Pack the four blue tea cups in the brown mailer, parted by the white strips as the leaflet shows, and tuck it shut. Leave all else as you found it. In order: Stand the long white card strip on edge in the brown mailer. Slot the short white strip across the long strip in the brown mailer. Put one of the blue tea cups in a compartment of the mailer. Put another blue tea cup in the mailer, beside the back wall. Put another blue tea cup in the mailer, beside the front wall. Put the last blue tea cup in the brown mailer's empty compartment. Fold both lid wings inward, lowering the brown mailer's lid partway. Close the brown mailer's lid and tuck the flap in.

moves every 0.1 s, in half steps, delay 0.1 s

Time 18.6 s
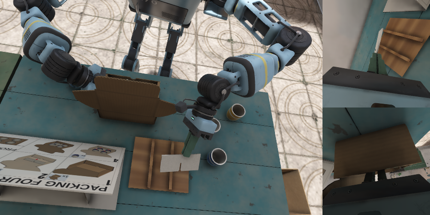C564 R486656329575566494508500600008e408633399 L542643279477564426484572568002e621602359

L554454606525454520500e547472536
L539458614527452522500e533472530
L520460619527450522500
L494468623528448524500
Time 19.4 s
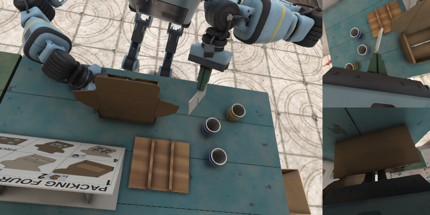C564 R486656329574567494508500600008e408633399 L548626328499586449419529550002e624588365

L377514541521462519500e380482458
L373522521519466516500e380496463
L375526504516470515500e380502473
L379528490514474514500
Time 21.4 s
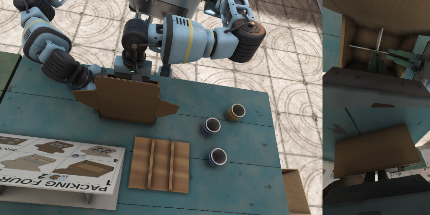C564 R486656329574567494508500600008e408633399 L496652332498597477400500508002e574595351

L499524498
L500510500
R500500500500500500510 L500504500500500500514
hold
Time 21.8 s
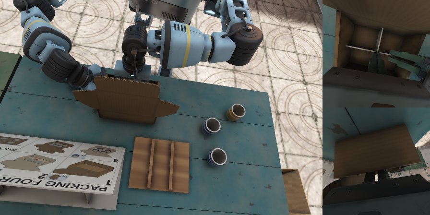C564 R486656329574567494508500600008e408633399 L496657332498597477400500508002e574599350

L500504500
hold
R500496500 L500496500
R493482501 L500476500
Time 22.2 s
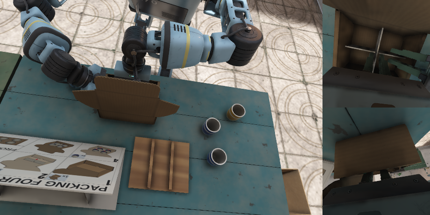C564 R486656329574567494508500600018e408633399 L496657332498597477400500508016e574599350

R486464502 L503454500
R479448503498498501500 L509442498
R471444506497496505540 L523442493497500500540
R459458514490486513540 L560454481493498501540e556472505
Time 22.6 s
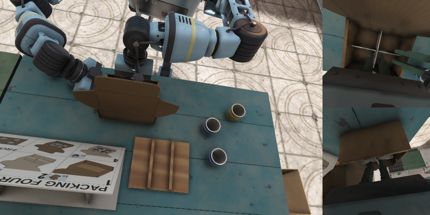C564 R482648330574567495507501600018e407630399 L498647332498597477400500508017e575595351

R450478524483476523540 L593470468487498500540e592480506
R441494532475468532540 L617484461486498502540e608492510
R436502536471462537531 L623490459484496500529e615500518
R432504537470460539500 L624496458484496500500e613510525
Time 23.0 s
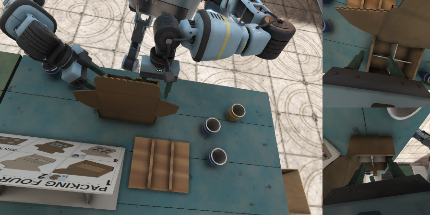C564 R472643334563577496490513599063e402623402 L515641326497595469400500507066e593591352

R430506536470460539500 L624498458484496500500e612514533
R431506533470460539500 L624502458483496499500e609514541
R432506531471460540500 L621504454482496500500e604520548
R432506529471462540500 L620506450482496500500e592528550
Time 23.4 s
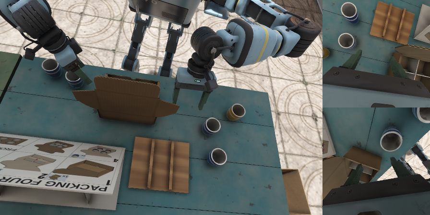C564 R455644343536593491451527583080e395617409 L546641315498589455400500504081e618594360

R434504524470462539500 L613508451482496500500e581526552
R433500520470460539500 L585504461486498499500
R432498519470460539500e467486554 L557500475492498499500
R432494516471462537500 L528502489
